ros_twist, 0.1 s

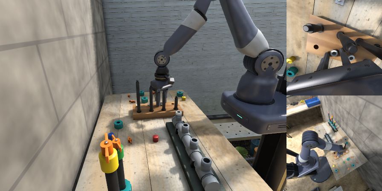R 478 -96 45, 0 0 -100, 82 57 0, 36. Base. Camera 628 636 401, -7 -92 -39, -99 10 -4

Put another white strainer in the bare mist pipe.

twist: {linear: {x: 0.001, y: 0.000, z: -0.011}, angular: {x: 0.00, y: 0.00, z: 0.00}}
gripper: {position: 0.036}
cmd_vel: {linear: {x: 0.000, y: 0.000}, angular: {z: 0.00}}
